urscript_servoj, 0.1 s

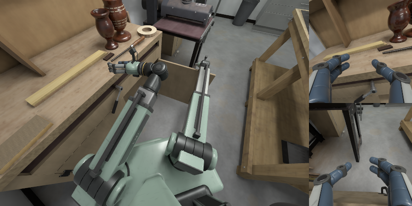R joints 37 83 261 1 -31 89, 742 -694 286, 63 -47 -62, -60 -80 -1, 42, tips 0 -30 145, 12 29 147, -12 29 146. L joints -45 109 33 -83 -99 142, 505 52 626, 62 76 -17, 69 -64 -35, 52, tips 0 35 145, 12 -33 146, -12 -34 146. Torso joints 400. Camera 27 -19 967, 51 -14 -85, -26 -96 0
servoj([0.6507, 1.4489, 0.261, 0.0206, -0.5434, 1.5508]) # right
rq_move(170) # right
set_thumb([0.000, -0.030, 0.145]) # right
set_index([0.012, 0.029, 0.147]) # right
set_middle([-0.012, 0.029, 0.146]) # right
servoj([-0.7864, 1.9023, 0.033, -1.4405, -1.7197, 2.4703]) # left
rq_move(150) # left
set_thumb([0.000, 0.035, 0.145]) # left
set_index([0.012, -0.033, 0.146]) # left
set_middle([-0.012, -0.034, 0.146]) # left
set_torso([0.400])

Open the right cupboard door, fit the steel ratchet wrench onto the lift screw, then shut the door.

servoj([0.6477, 1.4256, 0.263, 0.0024, -0.5184, 1.5678]) # right
set_index([0.012, -0.034, 0.146]) # left
